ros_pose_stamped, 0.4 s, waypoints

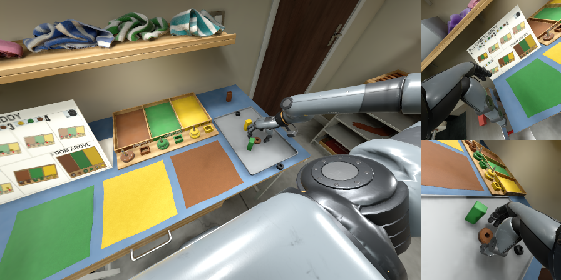R 409 -434 857, 0 1 -100, 80 60 1, 57, tips 16 10 123, 27 83 125, 6 83 125, -13 40 67. L 321 566 1106, 1 0 -100, -100 1 -1, 96, tips 17 13 122, 29 -106 123, 6 -107 125, -18 -107 121. Base. Head -26 52. Camera 118 -33 1391, 56 -27 -79, -44 -90 0
right_pose: {position: {x: 0.4094, y: -0.4341, z: 0.8573}, orientation: {x: -0.448, y: -0.894, z: -0.005, w: 0.002}}
right_gripper: {position: 0.0571}
right_thumb: {thumb_x: 0.0165, thumb_y: 0.0098, thumb_z: 0.1235}
right_index: {index_x: 0.0269, index_y: 0.0833, index_z: 0.1248}
right_middle: {middle_x: 0.0056, middle_y: 0.0834, middle_z: 0.1247}
right_ring: {ring_x: -0.0131, ring_y: 0.0400, ring_z: 0.0667}
left_pose: {position: {x: 0.3208, y: 0.5662, z: 1.1058}, orientation: {x: -0.704, y: 0.710, z: -0.003, w: 0.001}}
left_gripper: {position: 0.0960}
left_thumb: {thumb_x: 0.0169, thumb_y: 0.0127, thumb_z: 0.1219}
left_index: {index_x: 0.0291, index_y: -0.1060, index_z: 0.1235}
left_middle: {middle_x: 0.0056, middle_y: -0.1070, middle_z: 0.1246}
left_ring: {ring_x: -0.0180, ring_y: -0.1070, ring_z: 0.1210}
base: {forward: 0.0000, left: 0.0000, turn_left: 0.000}
head: {pan: -0.452, tilt: 0.902}

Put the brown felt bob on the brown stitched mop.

right_pose: {position: {x: 0.4095, y: -0.4337, z: 0.8395}, orientation: {x: -0.448, y: -0.894, z: -0.004, w: 0.001}}
right_gripper: {position: 0.0570}
right_thumb: {thumb_x: 0.0166, thumb_y: 0.0095, thumb_z: 0.1235}
right_index: {index_x: 0.0268, index_y: 0.0831, index_z: 0.1248}
right_middle: {middle_x: 0.0056, middle_y: 0.0835, middle_z: 0.1247}
right_ring: {ring_x: -0.0131, ring_y: 0.0400, ring_z: 0.0668}
left_pose: {position: {x: 0.3205, y: 0.5665, z: 1.1057}, orientation: {x: -0.704, y: 0.710, z: -0.003, w: 0.001}}
head: {pan: -0.449, tilt: 0.901}
